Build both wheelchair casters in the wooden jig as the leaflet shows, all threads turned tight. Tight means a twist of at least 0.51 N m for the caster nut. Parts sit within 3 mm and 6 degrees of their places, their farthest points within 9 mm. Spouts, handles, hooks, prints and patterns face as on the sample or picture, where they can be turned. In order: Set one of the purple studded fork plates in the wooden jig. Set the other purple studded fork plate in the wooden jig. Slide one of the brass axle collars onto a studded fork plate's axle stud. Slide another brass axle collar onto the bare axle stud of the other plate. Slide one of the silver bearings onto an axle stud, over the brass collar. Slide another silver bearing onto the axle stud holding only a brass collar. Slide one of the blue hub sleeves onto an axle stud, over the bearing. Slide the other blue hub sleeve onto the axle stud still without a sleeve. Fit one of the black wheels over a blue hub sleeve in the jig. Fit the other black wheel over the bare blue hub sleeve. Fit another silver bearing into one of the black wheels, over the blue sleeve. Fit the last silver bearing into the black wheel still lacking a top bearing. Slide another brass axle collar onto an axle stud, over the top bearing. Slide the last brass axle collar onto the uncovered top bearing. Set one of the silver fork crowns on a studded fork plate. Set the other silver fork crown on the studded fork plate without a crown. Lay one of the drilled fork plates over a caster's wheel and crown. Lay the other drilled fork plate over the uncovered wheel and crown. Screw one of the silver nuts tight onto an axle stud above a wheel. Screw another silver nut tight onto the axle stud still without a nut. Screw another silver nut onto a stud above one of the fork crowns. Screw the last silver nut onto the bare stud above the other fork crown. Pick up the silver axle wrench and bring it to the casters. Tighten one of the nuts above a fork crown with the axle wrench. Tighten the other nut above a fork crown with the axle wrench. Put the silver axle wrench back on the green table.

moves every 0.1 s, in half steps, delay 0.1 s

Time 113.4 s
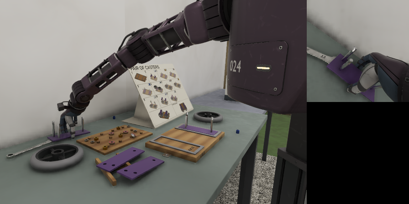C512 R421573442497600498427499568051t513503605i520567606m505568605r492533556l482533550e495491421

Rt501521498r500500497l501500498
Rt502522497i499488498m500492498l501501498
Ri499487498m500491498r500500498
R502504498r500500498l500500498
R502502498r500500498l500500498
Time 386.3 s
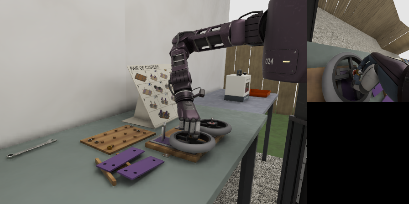C512 R535562406499600498517499401005t515526590i516549591m506538554r491535548l482534544e537485485

Rt500499500i500501500
Rt500497500i500503500
Rt500494501i500505500
hold
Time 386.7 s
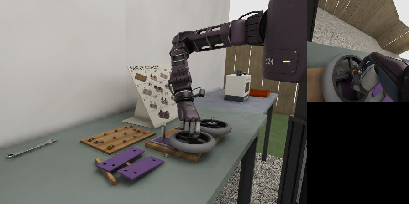C512 R535562406499600498517499401007t515524590i516551591m506538554r491535548l482534544e537485485

Rt499496500i499504500
hold
R500500498
hold
R500496498t500499500
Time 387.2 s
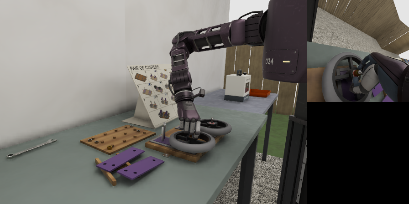C512 R535562405499600498517499401014t514520590i515555591m506538554r491535548l482534544e537485485

R502494498
R502490498t500502500i500501500m500499502r500500502l500500501
R502488498i500501501m500499505r500500503l500500503
R502488498i500501501m500499506r500499503l500499502
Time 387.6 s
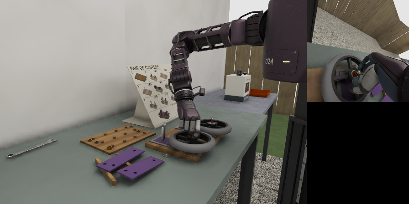C512 R534561405499600498517499401013t514520590i515556591m506537555r491535549l482534544e537485485

R502492498m500500505r500500502l501498503
Rm500500503r500500502l501499503
Rt500500501m500500502r500500502l501499502
hold
Rr500500502l500500501
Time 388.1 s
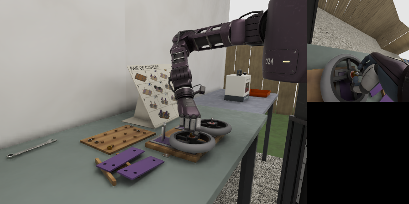C512 R535560405499600498517499401012t514522590i515557592m506536562r491534553l482532548e538484486

R502496498i499501500
R502490498
R502476498l500500501
R502460498r500499501
